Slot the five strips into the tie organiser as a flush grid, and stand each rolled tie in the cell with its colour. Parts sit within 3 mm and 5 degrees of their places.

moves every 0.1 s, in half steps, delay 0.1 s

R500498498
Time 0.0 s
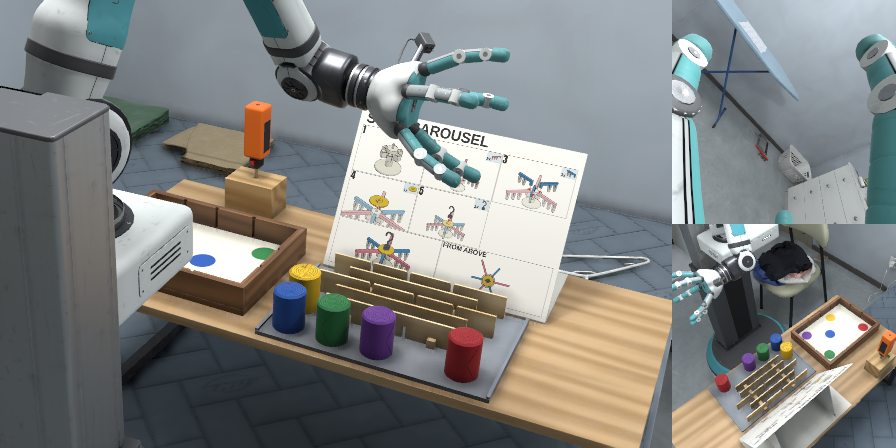C528 R553620554590509457457499410158t500410647i585472647m553573647r447573647l415472647e452534538

Ri502499499l498499499
Ri510497495l490497495
R498500498i519494489l481494489
Ri518494489l482494489
Ri516495489l484495489
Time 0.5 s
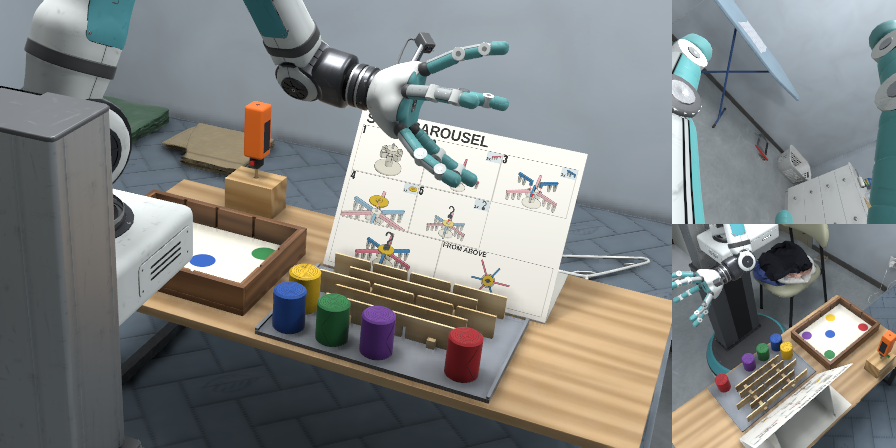C528 R553620554590509457457499410158t500410647i597468641m553573647r447573647l403468641e452534538

Ri512496491l488496491
Ri507498494l493498494
Ri504499496l496499496
hold
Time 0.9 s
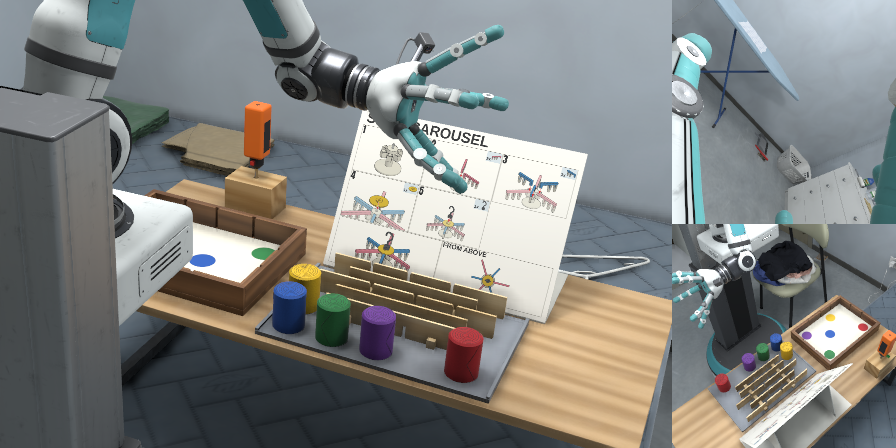C528 R553620554590509457457499410158t500410647i611464631m553573647r447573647l389464631e452534538

R500502498
R500512498e500512500
R500524498e498526498
R500534498e498538498
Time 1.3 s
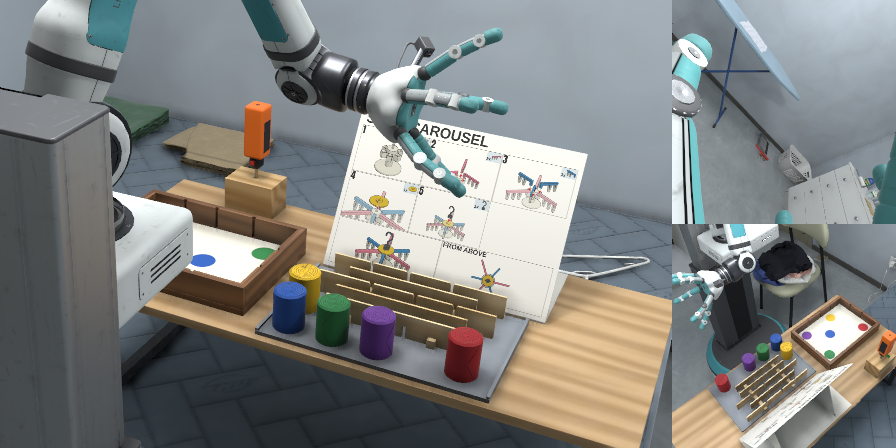C528 R553622554590509457457499410158t500410647i612464629m553573647r447573647l388464629e452535538

R498542498e502542502
R498550498e505544507
R500548498e505544505
R500542498e502542500
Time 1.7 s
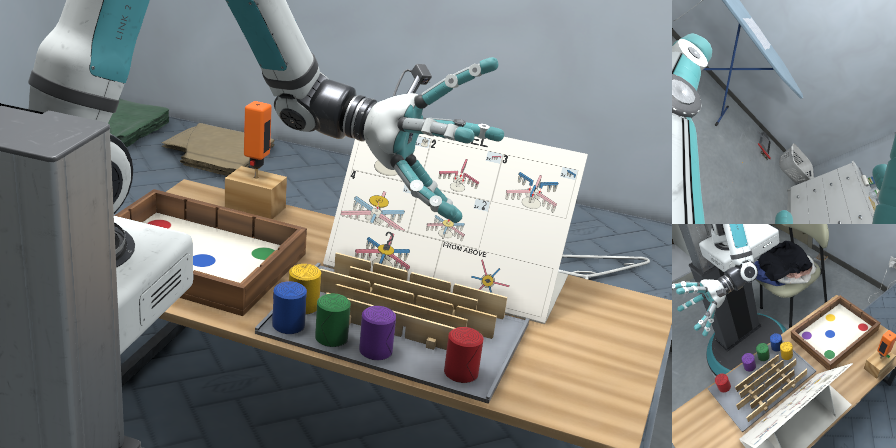C528 R553632554590509457457499410158t500410647i612464629m553573647r447573647l388464629e453544539

R500538498e498540500
R498538498e498540500
R498538498e500540500
R500538498e500540500
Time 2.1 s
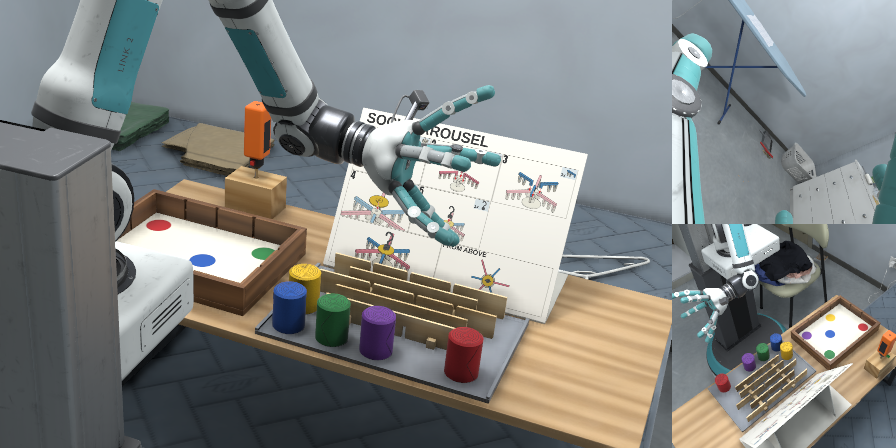C528 R553642554590509457457499410158t500410647i612464629m553573647r447573647l388464629e453553539

R500538500e500540500
R500538498e498540500
R500538498e498540498
R500540498e500540500
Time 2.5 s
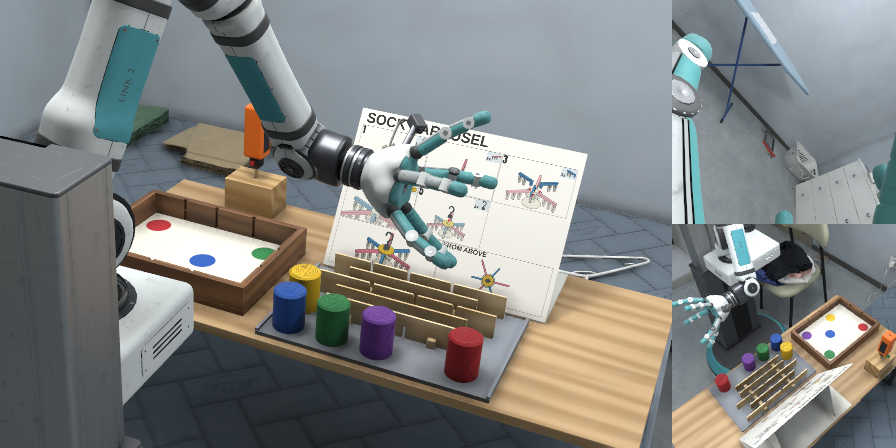C528 R553651554590509457457499410158t500410647i612464629m553573647r447573647l388464629e453562539

R498538498e500540500
R498536498e498538498
R500530498e495536495
R500518498e493528493
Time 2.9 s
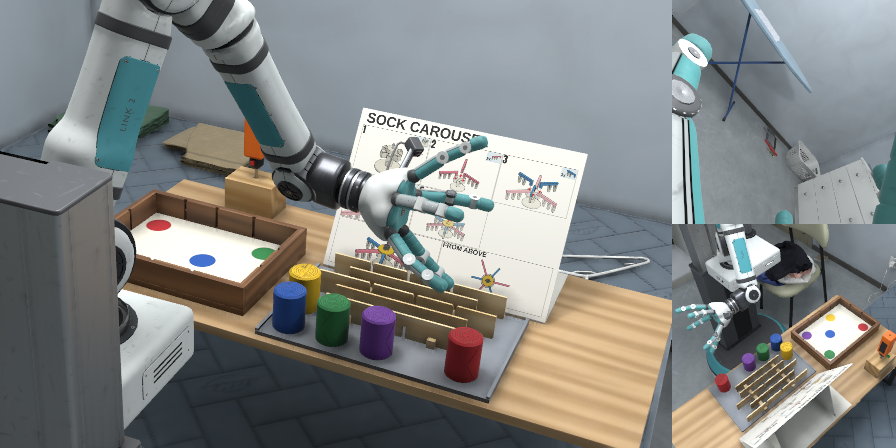C528 R553659554590509457457498410158t500410647i612464629m553573647r447573647l388464629e453571539

R500506498e495514495
hold
hold
hold
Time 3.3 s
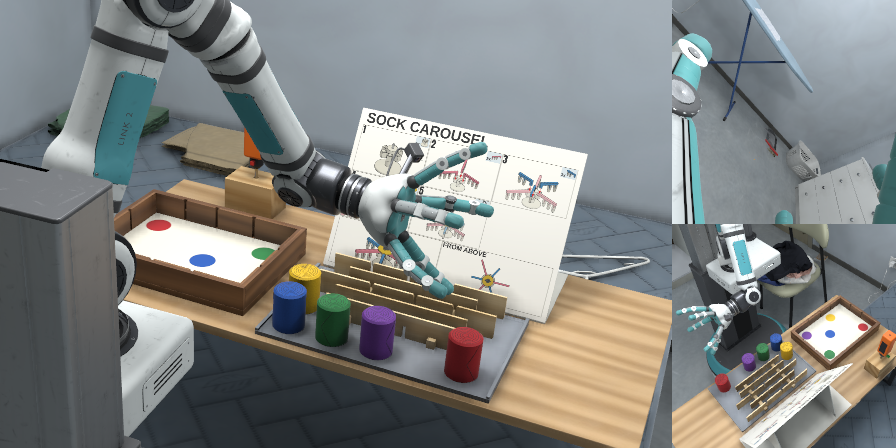C528 R553661554590509457457499410158t500410647i612464629m553573647r447573647l388464629e452575538

hold
R498486498506502501500t500502500m499499500r501499500
R498474498512506501500t500505500m497496500r503496500
R500474496516508500500t500508500m495493500r505493500
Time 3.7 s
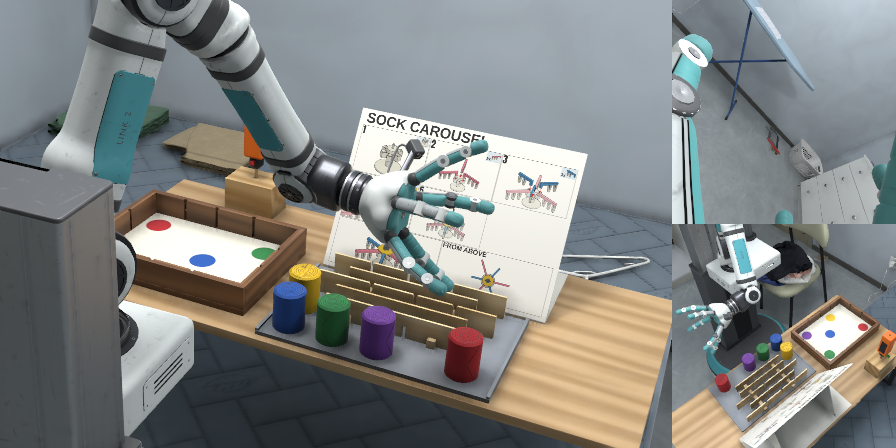C528 R553659554589511456456501410158t500411647i612464629m552572647r448572647l388464629e451574537

R500480496520510501500t500510500m494492500r506492500
R500486496526512501500t500510500m494491500r506491500
R500490498530516502500t500508500m494491500r506491500
R500496500532518500500t500506500m494491500r506491500
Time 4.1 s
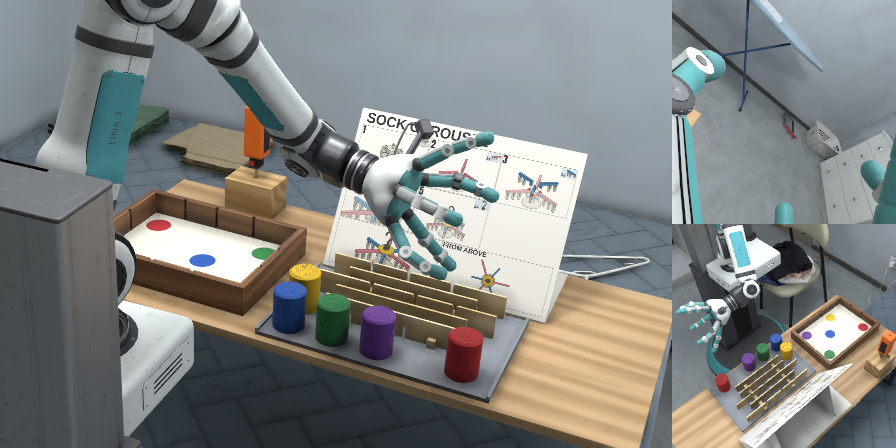C528 R553655554585520451448516416137t500423647i612464629m545562647r455562647l388464629e447572534

R498500502532518500500t500505500m494491500r506491500
R496502501532518500500t500506500m493491500r507491500
R496504503534518500500t500507500m493491500r507491500
R495508507534520500500t500508500m493491500r507491500
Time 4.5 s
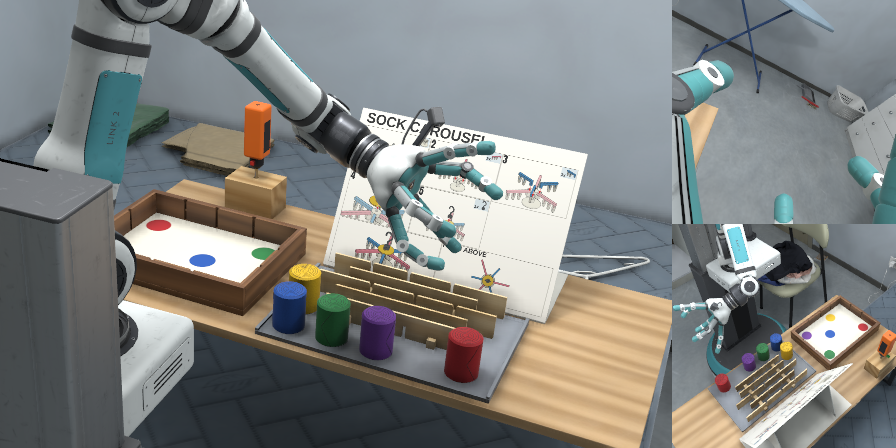C528 R552656554578533446437535431115t500431647i612464629m538551647r462551647l388464629e446572533

R495510509532522498500t500508500m493491500r507491500
R494512513532522498500t500508500m493491500r507491500
R494514515534522498500t500508500m493491500r507491500
R494516517534522498500t500508500m493490500r507490500
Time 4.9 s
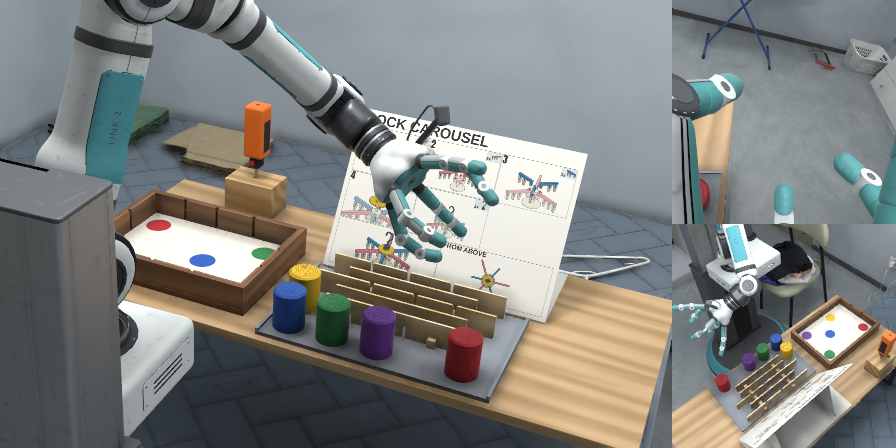C528 R551659557569547444428551453091t500440647i612464629m530541647r470541647l388464629e447572533

R494516519534524498500t500509500m493490500r507490500
R491518521534526498500t500510500m493490500r507490500
R491520523535526496500t500511500m493490500r507490500
R493520527535526496500t500511500m493490500r507490500
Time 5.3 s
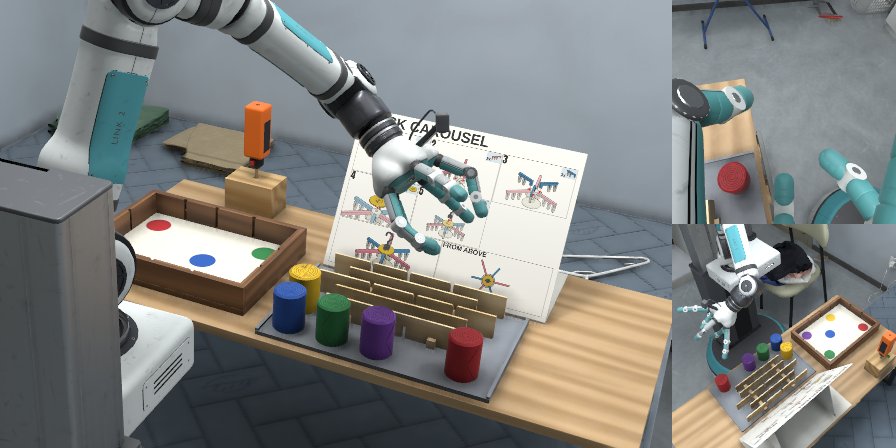C528 R549663562559560446423561483065t500451647i612464629m522530647r478530647l388464629e449573535

R492520529534526498500t500511499m493490499r507490499
R494522532534528498500t500511499m493490499r507490499
R494522533534530498500t500511500m496495500r504495500
R494524535534530498500t500512500m497496500r503496500
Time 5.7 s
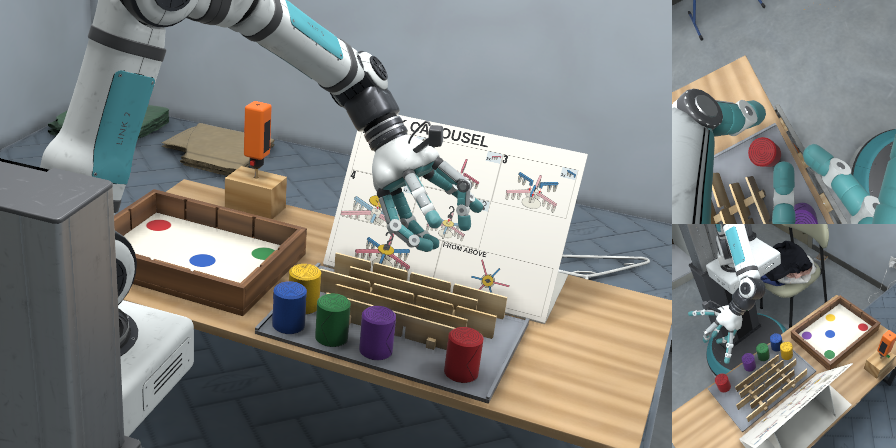C528 R547669569550573452424563517038t500465646i612464629m514519647r486519647l388464629e451574537

R493524539535530496500t500511500m497496500r503496500
R495524542533530496500t500511500
R495524542532530498500t500502499m498497499r502497499
R496526544534532498500t500509495i499500501m494491495r506491495l501500501
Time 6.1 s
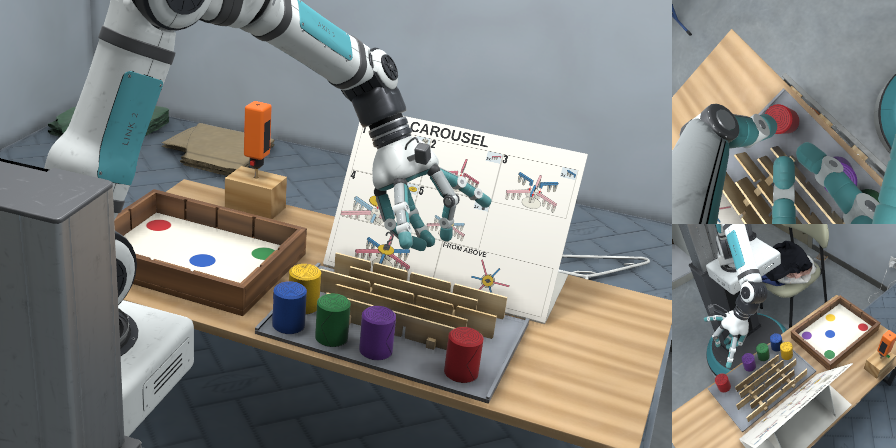C528 R545675579541583462433556549022t500479647i612464629m511515647r489515647l388464629e454576540

R496524546534534500500t500502500i501500500m500499500r500499500l499500500
R498524548532532500500t500502500m499499499r501499499
R500526548532532498500t500506497i497501503m496495497r504495497l503501503
R500526550532534500500t500499501i499500501m502503501r498503501l501500501
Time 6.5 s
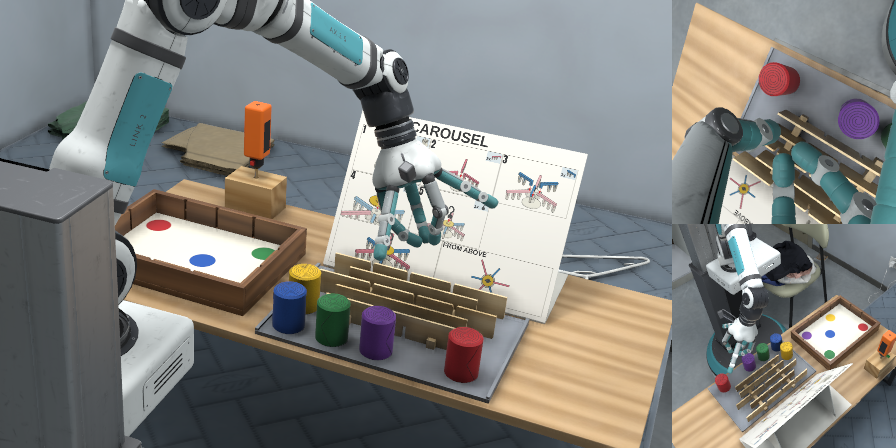C528 R545681590534591474450540577015t500482645i614463628m509512645r491511645l386463628e457578543

R502524551532536500500t500498501m501502501r499502501
R504526551532536500500t500502499i498500502m499499499r501499499l502500502
R503526553532534502500t500511494i495502504m494492495r506492495l505502504
R505526553532534502500i493502506l507502506
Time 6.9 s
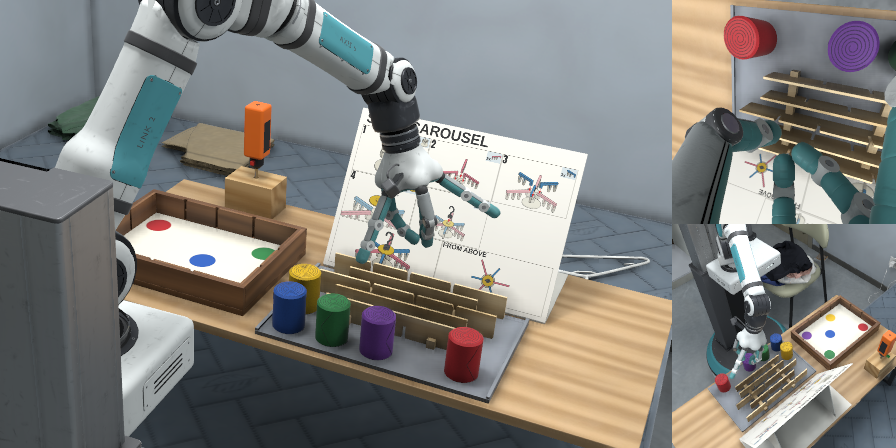C528 R545687603528595488474519595012t500484644i611464631m508511644r492511644l389464631e461581547

R507526553532536502500t500506497i494502505m496495497r504495497l506502505
R508528551532536504500t500491506i505498495m504508504r496508504l495498495
R510530552530536504500
R512532552530536504500
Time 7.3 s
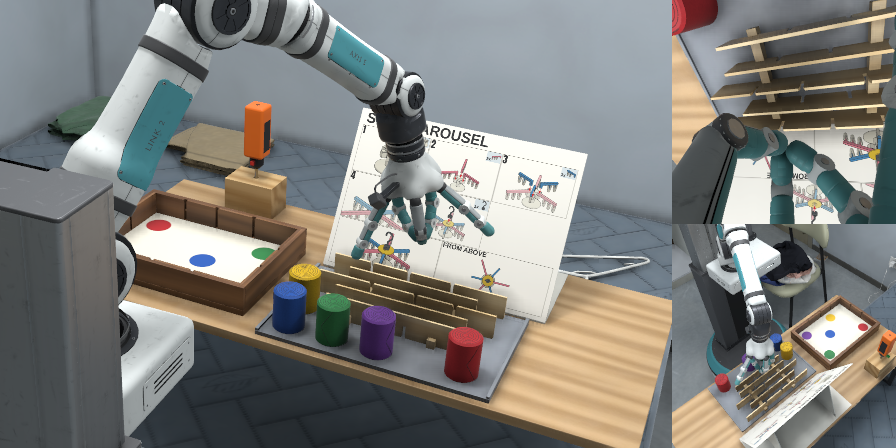C528 R547694615524597504502496600007t500488643i608465633m508509644r492508644l392465633e466584551

R510534552530534506500
R510534546528532505500
R511536538524528503500
R509536527518520502500
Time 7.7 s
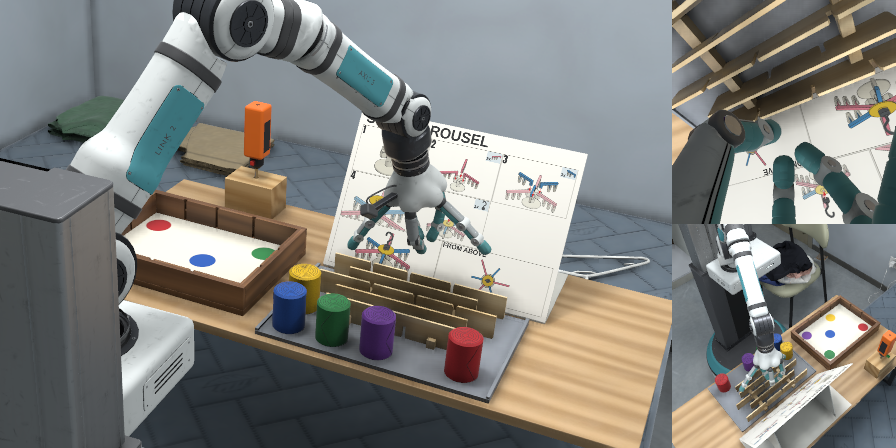C528 R549702627523596517528476593019t500482646i613463629m510514646r490514646l387463629e470589555

R504534517512512501500
R501520506506506501500
hold
hold
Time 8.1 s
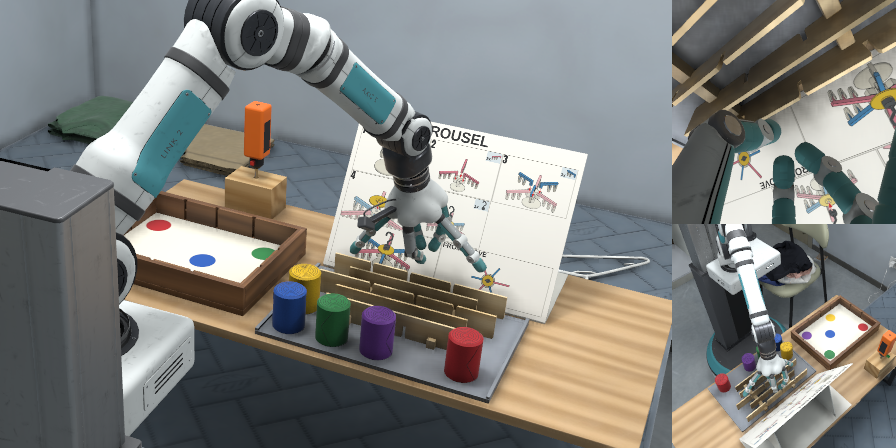C528 R550708631524595522536470588019t500482646i613463629m510514646r490514646l387463629e473593558

hold
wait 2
R498496498
hold
hold
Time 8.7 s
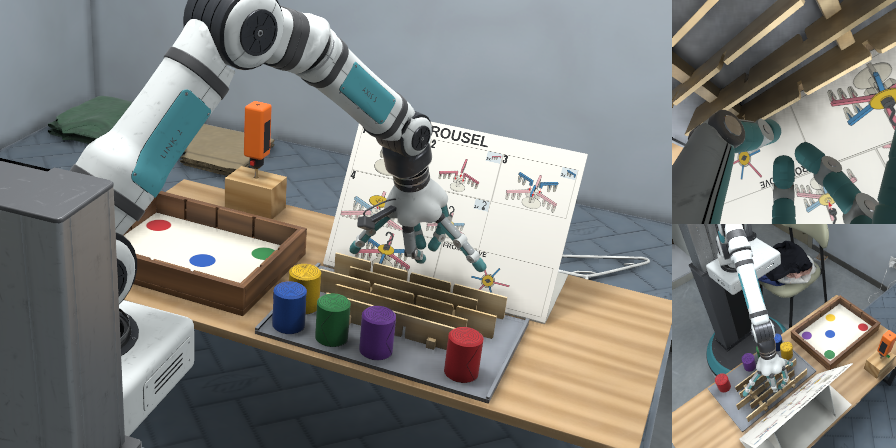C528 R550708631524595522536470588019t500482646i613463629m510514646r490514646l387463629e473592558

hold
R500504500495500505500
R502512502491500511500
R501516504488500513500
R501512504488500513500
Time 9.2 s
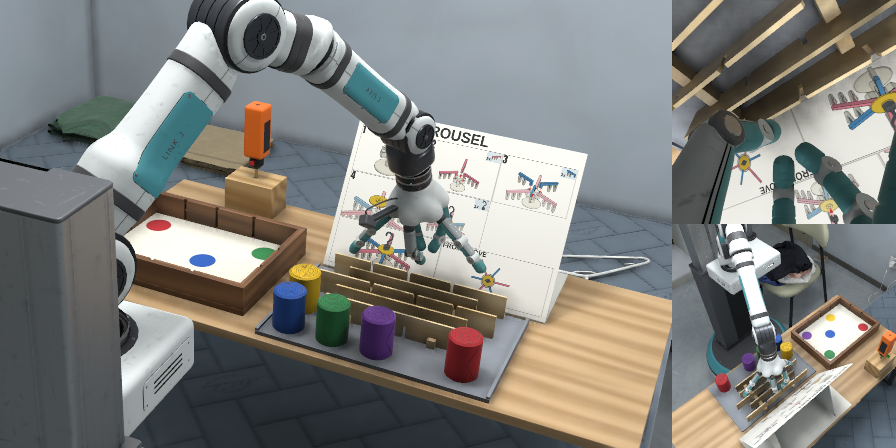C528 R550709631520596519537475589019t500482646i613463629m510514646r490514646l387463629e475595560

R502512502488500513500
R502512502488500513500
R501514504488500515500
R500516504488500515500
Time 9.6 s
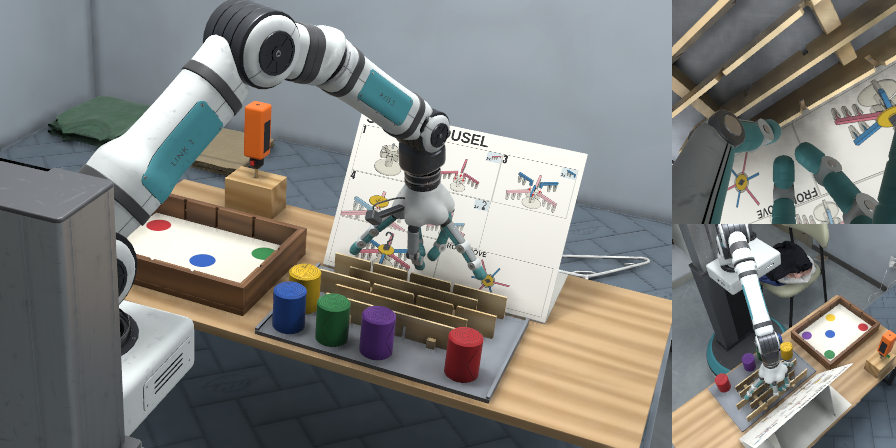C528 R550713632510599510539487591019t500482646i613463629m510514646r490514646l387463629e479601564

R501522504488500513500
R501526504491500509500
R500532500495500505500
R498530498
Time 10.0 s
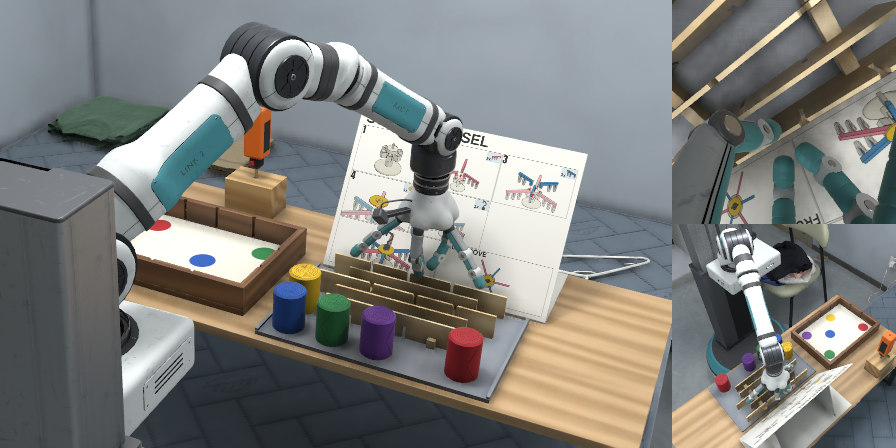C528 R551718633501600501540499592019t500482646i613463629m510514646r490514646l387463629e484610569

R498516498
hold
hold
R500498500t500501500m499499500r501499500
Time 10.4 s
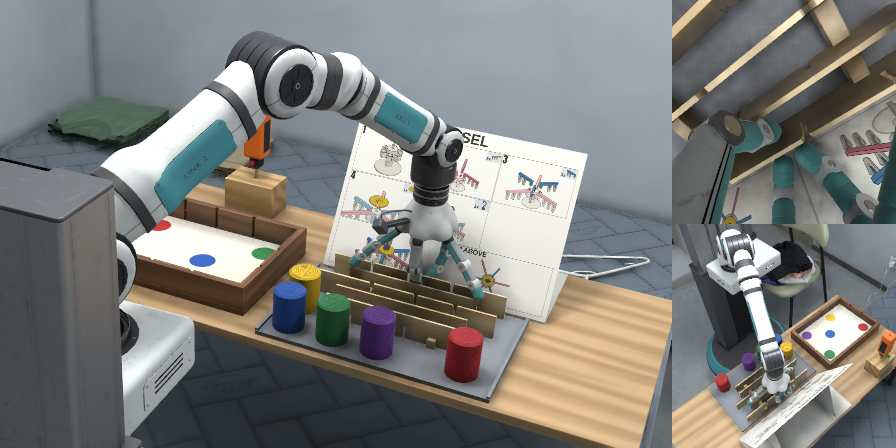C528 R550722632500600500540500592019t500482646i613463629m510514646r490514646l387463629e485613569

Rt500505500m497497500r503497500
hold
Rt500505500m497496500r503496500
Rt500505500m498496500r503496500
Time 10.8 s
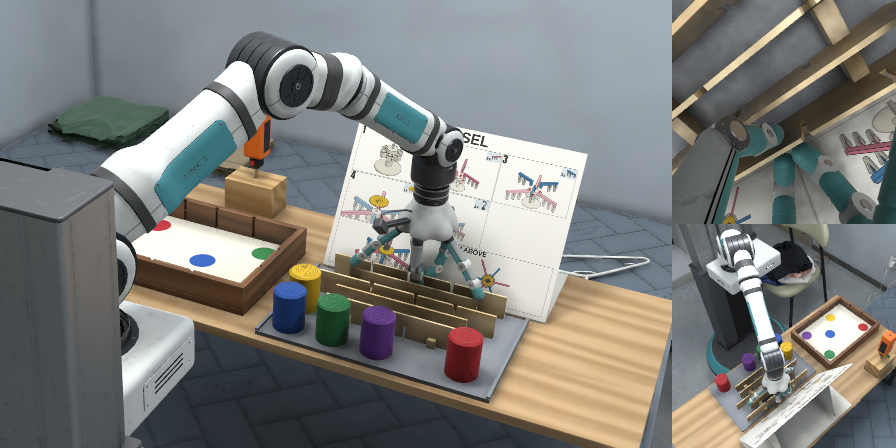C528 R551722633500600500540500592012t500486646i613463629m508512646r492512646l387463629e485613570

Rt500505500m498496500r503496500
Rt500505500m497496500r503496500
Rm496496500r504495500
Rt500501499m498499499r503497500
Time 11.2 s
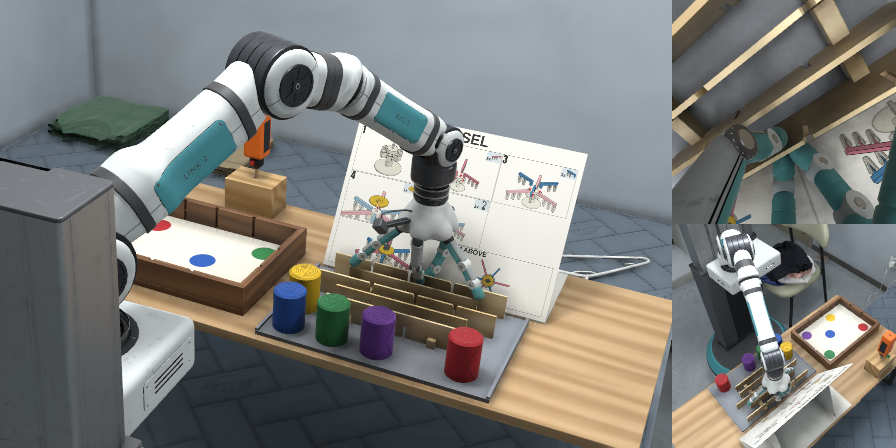C528 R551722633500600500540500592005t500491647i613463629m507509648r493508648l387463629e485613570

Rt500505497i498501502m497497497r503496497l502501502
R498498498t500507495i496502504m495495495r504495494l504502504
R498486498i494502505l506502505
R498472498t500508496i494502505m495494496r505494496l506502505
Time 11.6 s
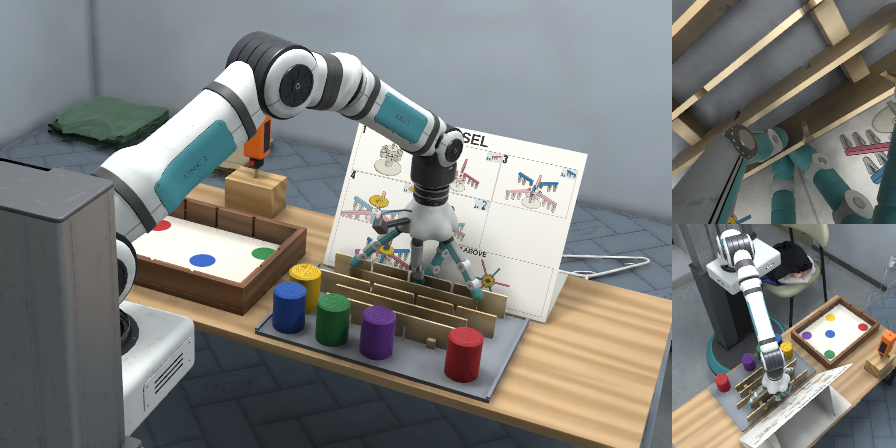C528 R550722632500600500540500592003t500492646i610464631m507508647r494508647l390464631e485613570

R498458498t500507497i494502505l506502505
R500448500i494502505l506502505
R500438500i494502504m495494496l506502504
R500432498i494502504l506502504
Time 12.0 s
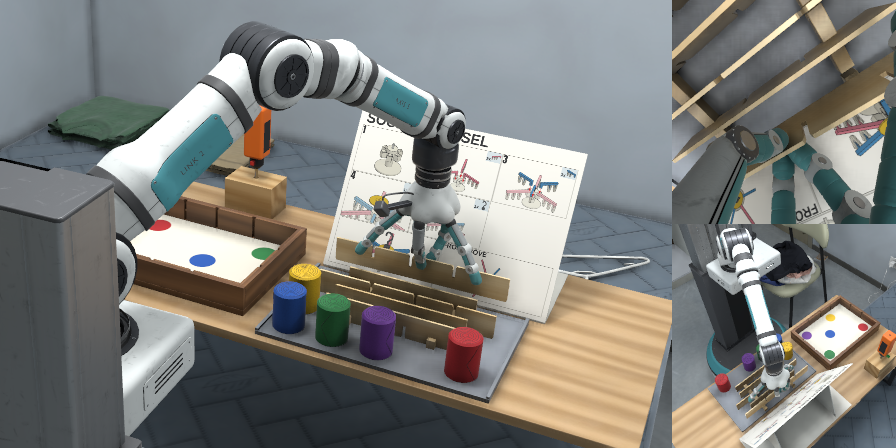C528 R551713633500600500540500592003t500492647i604466637m507508647r494508648l396466637e483609568

R498438498i494502504l506502504
R498450498i493502504m494494496l507502504
R498472500i493502504l507502504
Ri493502504l507502504
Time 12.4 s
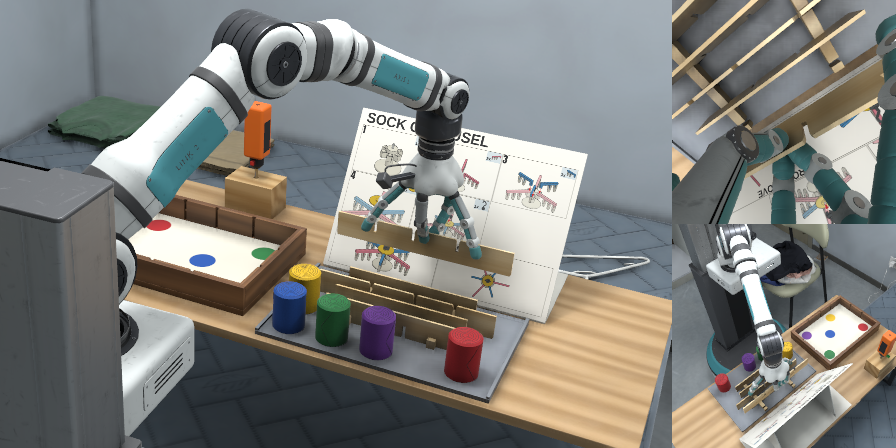C528 R551700632500600500540500592003t500492647i596469641m507508647r494508648l404469641e481604566

Ri494502503l506502503
R500498498
R496496498
R484494502504500497500
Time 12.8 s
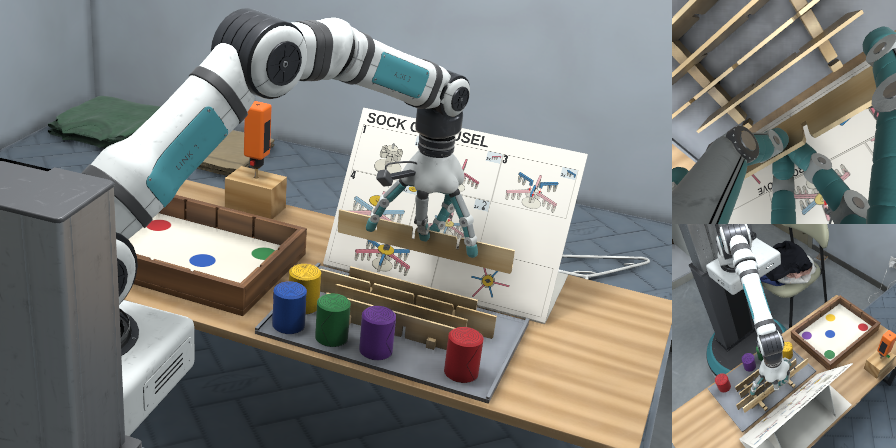C528 R551700633500600500540500592003t500492647i590471645m506508647r494508648l410471645e481604566

R467492508511500493500
R448492512517500492500
R434492514521500491500
R421492518526500489500
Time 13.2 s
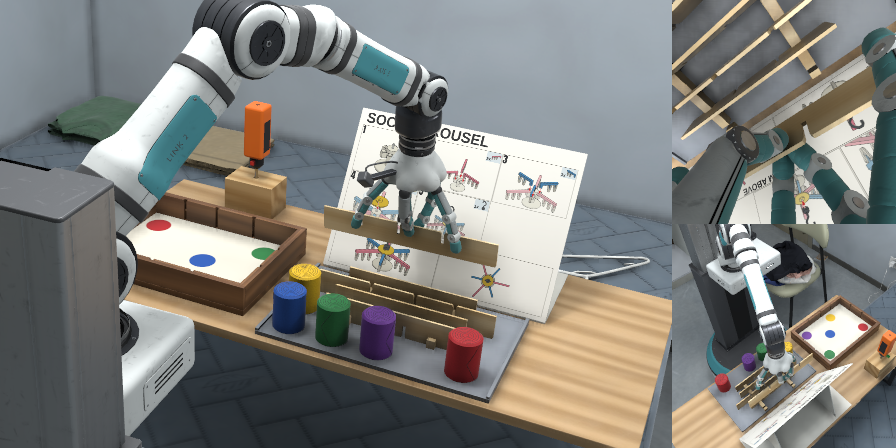C528 R542699635505599510539489591003t500492647i589471645m506508647r494508648l411471645e475597563

R410494523528498489500m494494495r505495496
R404496524526498489500
R404498524524500489500
R404498526521500491500
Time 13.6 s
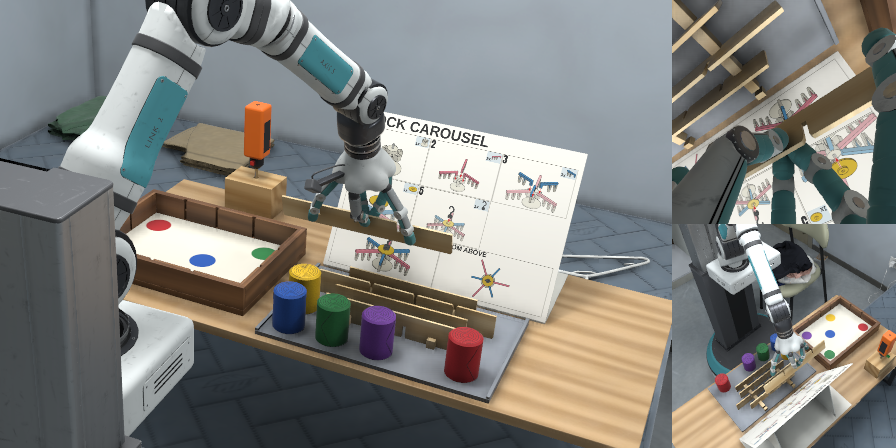C528 R522698641513595529537468587003t500492647i589471645m506508647r494508647l411471645e462585556

R404498526519500492500
R406500526513500494500
R406500526508500497500
R406500526
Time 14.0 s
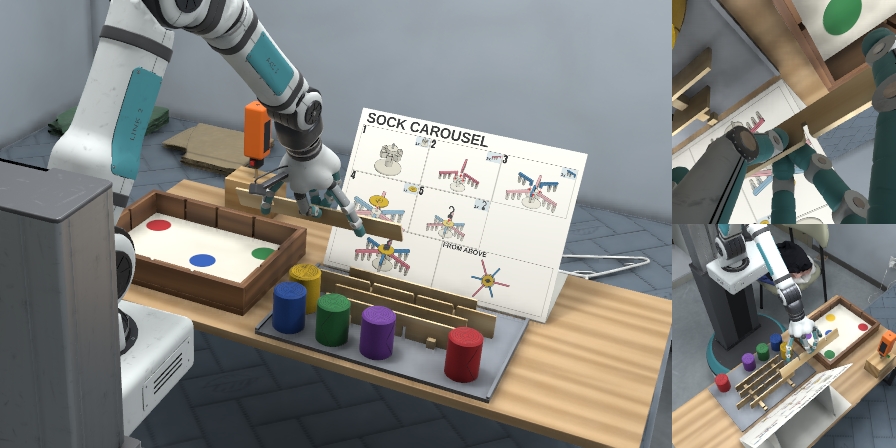C528 R501699647519589540535455582003t500492647i589471645m506508647r494508647l411471645e451579552

R406502526498500502500
R406502528490500503500
R405502530485500506500r505496497
R407506531479500509500
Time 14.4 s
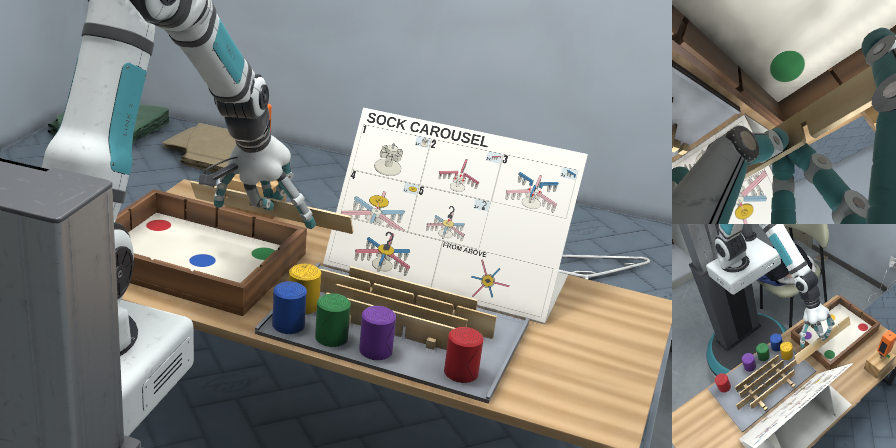C528 R480699654518591537535459584003t500492647i589471645m506508647r494508647l411471645e444579554

R410508529474500513500
R418508526472500513500
R429510521472498513500
R445510517476500513500r505494496
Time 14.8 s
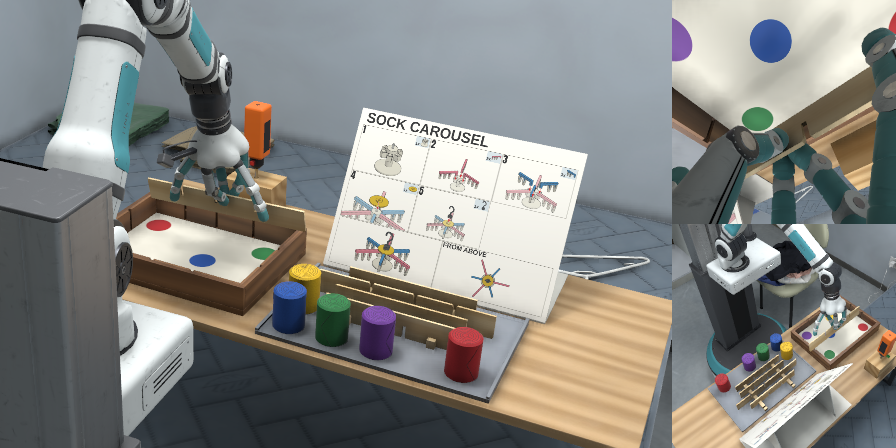C528 R460702659511598518538480590003t500492647i589471645m506508647r494508648l411471645e439583563

R460510511481500510500
R475512507485500508500
R485514504489500507500
R496508501
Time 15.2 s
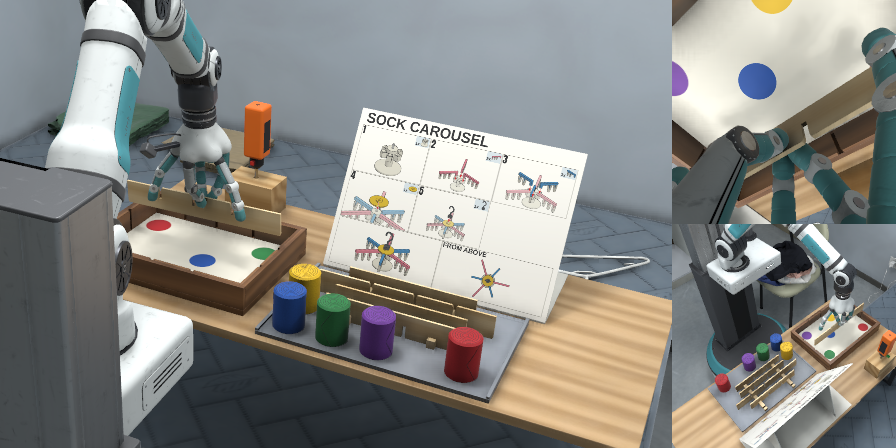C528 R452705662504600503539496592003t500492647i589471645m506508647r494508648l411471645e437589572

hold
R500496496
R500498496500500500500
hold
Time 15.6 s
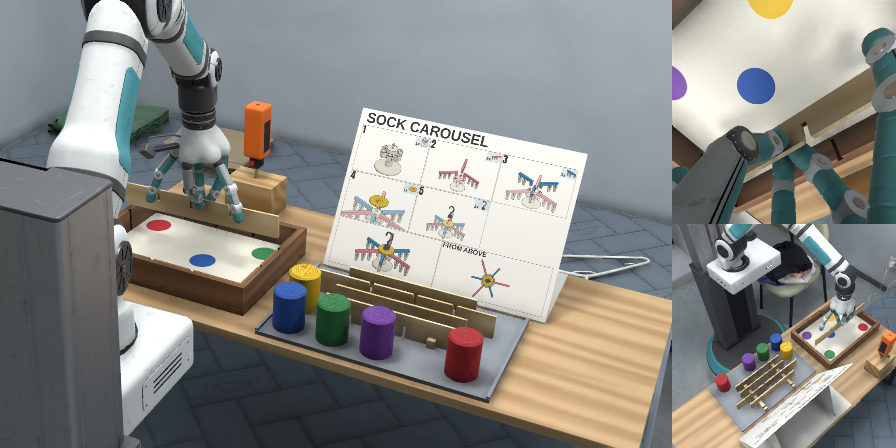C528 R451706662503600502539497592003t500492647i589471645m506508647r494508648l411471645e438590574

R502504498
R504510500498500498500
R504514499
R502516498
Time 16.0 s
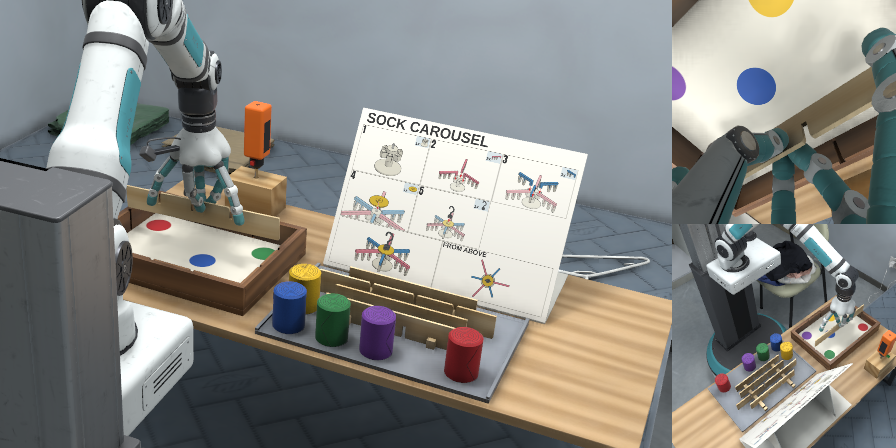C528 R451707662504600501539498592003t500492647i589471645m506508647r494508648l411471645e438591575

R500514498500500498500
R500510498499500496500
R498508498499500496500
R498508500499500496500
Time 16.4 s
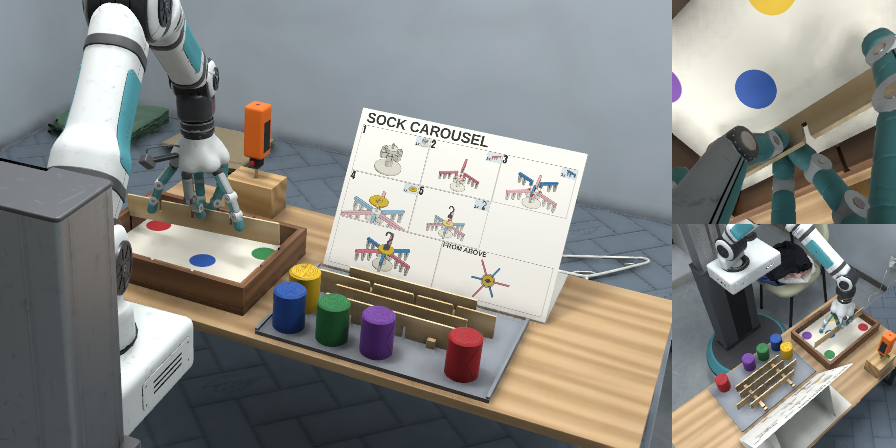C528 R451711662506600500539498592003t500492647i589471645m506508647r494508648l411471645e437593577

R498504500
R498502500m494493495r506495495
R500502498502500502500
R502504496503500506500
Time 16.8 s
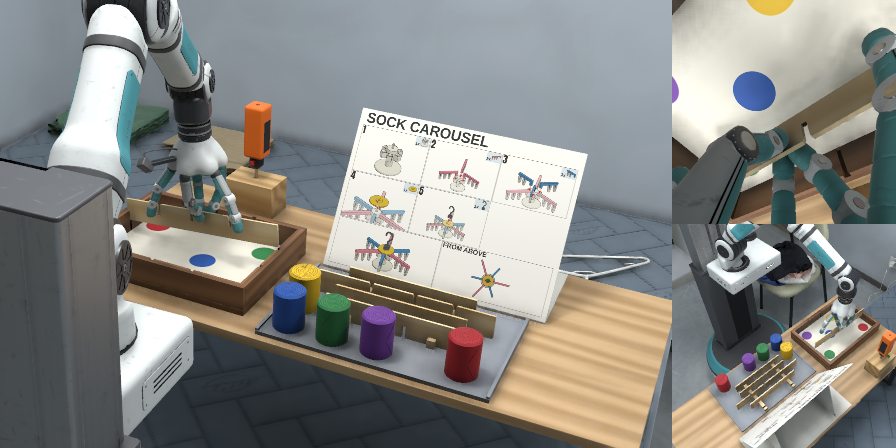C528 R451712663508600499539498592003t500492647i589471645m506508647r494508647l411471645e437594578

R502506496503500506500
R502508496503500506500t499507496m495493496r505494496
hold
hold
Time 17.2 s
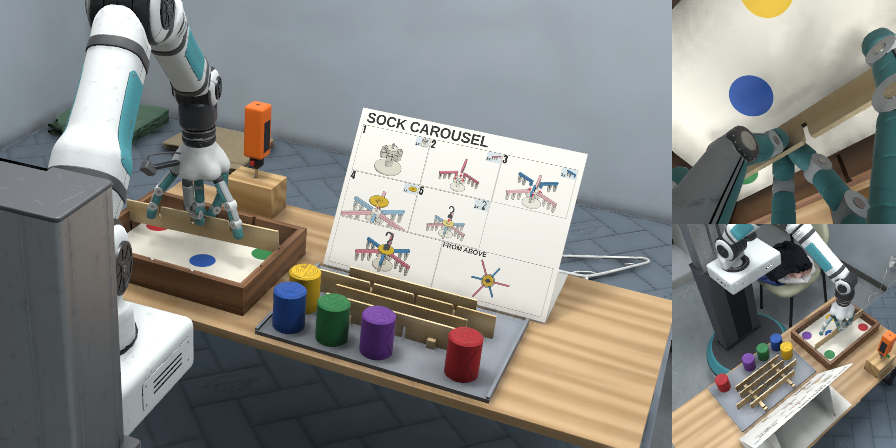C528 R451714662503600501539498592003t500492647i589471645m506508647r494508647l411471645e438594578

hold
R504506499501500510500t499512493i502499499m492489492r508491494l498499499
R506512499500500516500t499517489m489485489r511486490
R506510497499500512500t499518488i501500500m489485488r511486489l499500500
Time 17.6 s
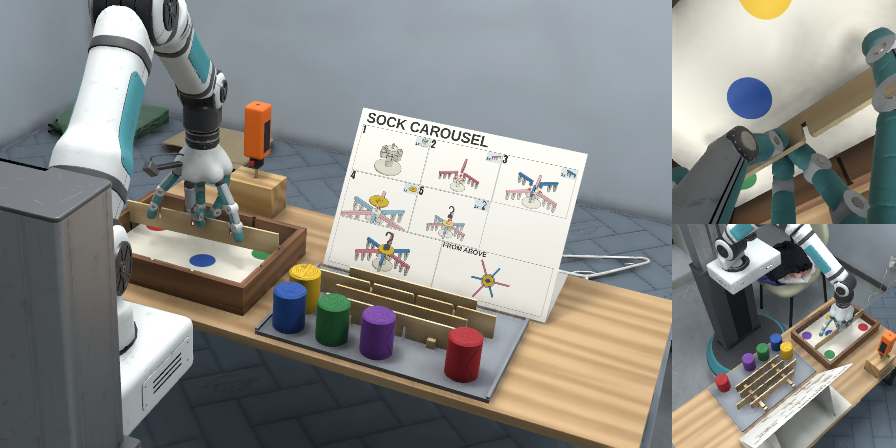C528 R452715662498600502539499592002t500492647i590471645m506507647r494508647l410471645e439594578

R504504497t499517488
R500506496499500496500t499517488i499501501l501501501
R498510498497500492500t499517488
R498508500
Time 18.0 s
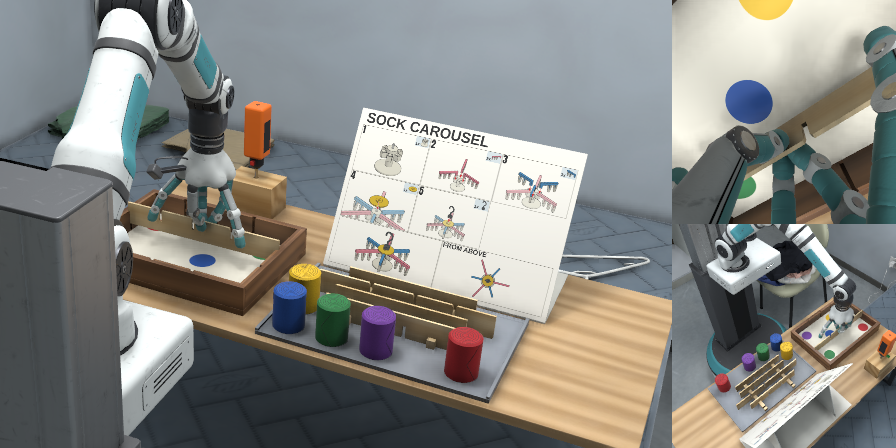C528 R452717662497600500539501592001t500493646i590471645m506507647r494507647l410471645e440596579

R498504498
R500504496502500502500
R502508496503500504500
R502512496
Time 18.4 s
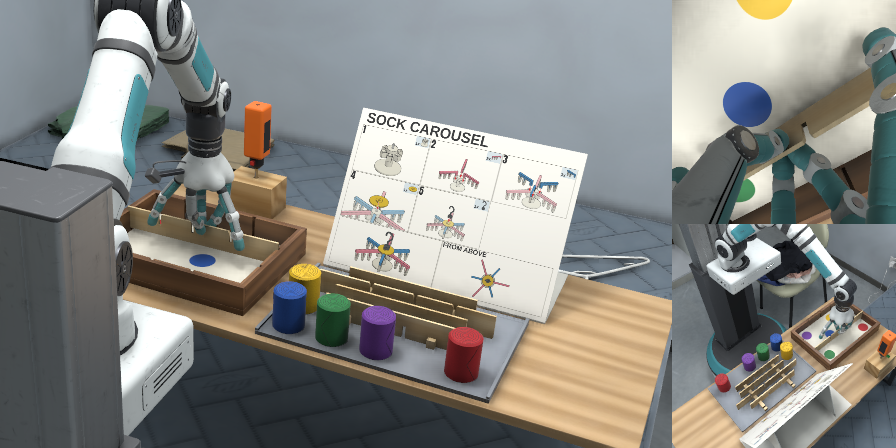C528 R452719662497600500539501592001t500493646i590471645m506507647r494507647l410471645e440597580

R502514496500500500500
R500508498
hold
hold
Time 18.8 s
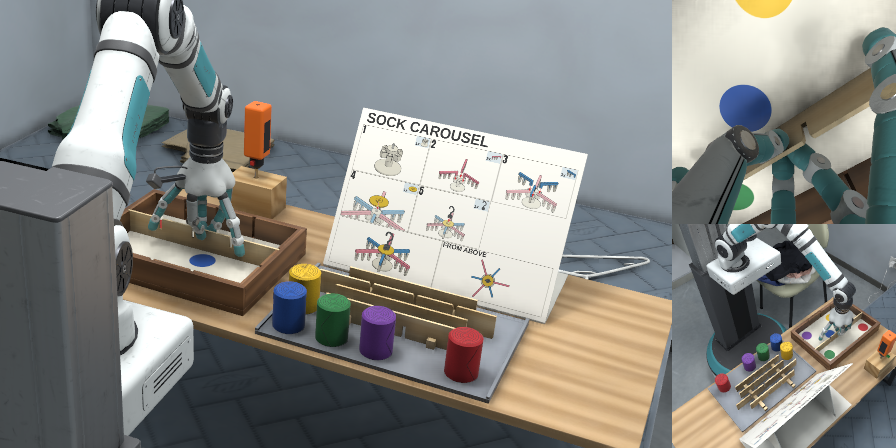C528 R452722662497600501539501592001t500492646i589471645m506507647r494507647l411471645e441598581

Rt499513492i499500500m492489492r509490492l501500500
Rt500504498i499500500m497496498r503497498l501500500
Rt500499500i501500500m500501500r500501500l499500500
Ri501500500l499500500
Rt500499499m500500499r500500499
Rm500500499r500500499
Rt500497499m502502499r499502499
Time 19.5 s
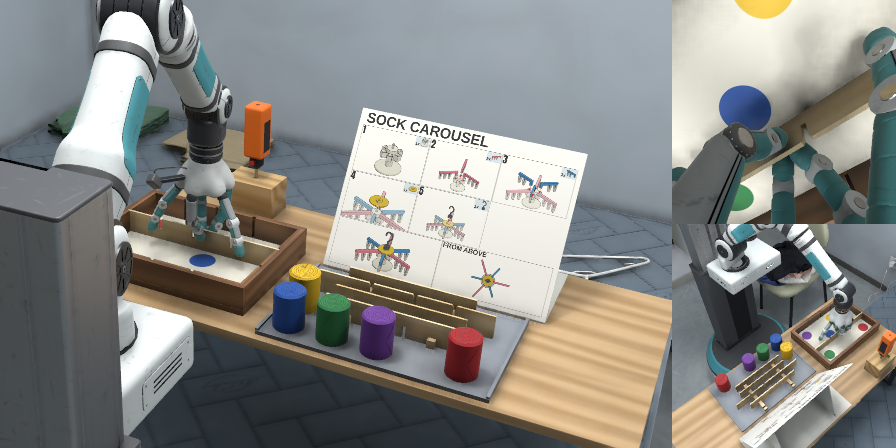C528 R452722662497600500539501592005t500490646i590471645m507509647r493509647l410471645e440598581

Rt500493500i507497496m503505500r497505500l493497496
Rt500492501i513495492m503505500r497505500l487495492
Rt500495501i513495492l487495492
Ri513496491r499502500l487496491
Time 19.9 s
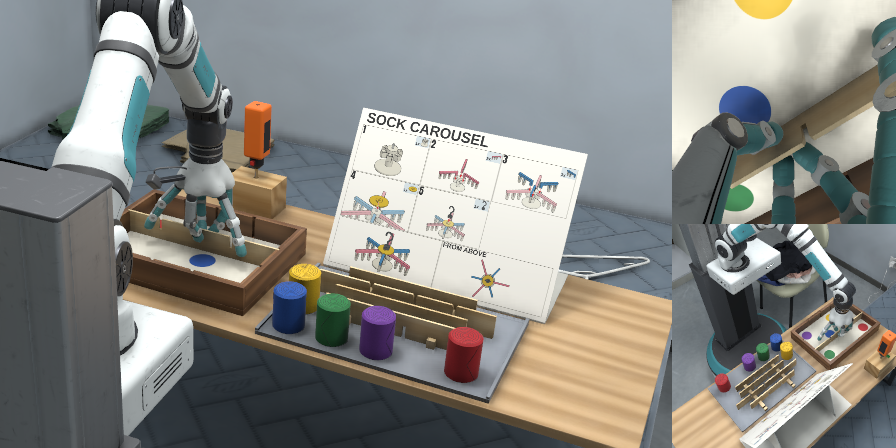C528 R452722662497600500539501592016t500484646i598468641m509513647r490513647l402468641e440598581

Ri511497491l489497491
R502496498i509497493l491497493
R502480498i506498495l494498495
R502460496
